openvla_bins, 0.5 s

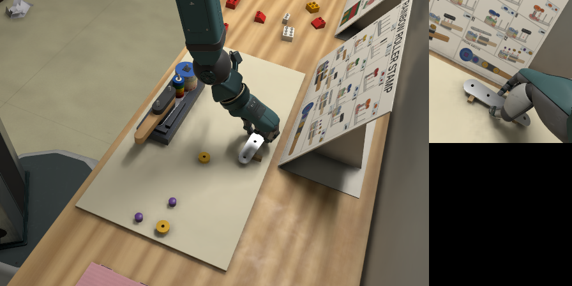R 105 -19 974, 2 45 89, 86 44 -24, 16, tips 15 25 124, 15 68 125, 6 44 65. Base. Camera 763, 10 -62 -78

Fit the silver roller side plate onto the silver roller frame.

128 119 117 128 128 128 3 128 128 128 128 128 128 128 129 127 128 128 128
